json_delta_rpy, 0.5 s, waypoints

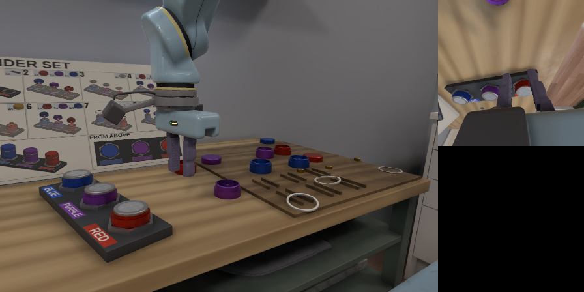R 478 258 80, 0 0 -100, -97 -23 0, 26. Base. Camera 73 430 206, 83 -51 -21, -52 -85 2

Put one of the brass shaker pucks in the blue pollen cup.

{"arm": {"position": {"x": 23.6, "y": -140.8, "z": -3.7}, "rotation": {"roll": -0.3, "pitch": 0.1, "yaw": -7.5}}}
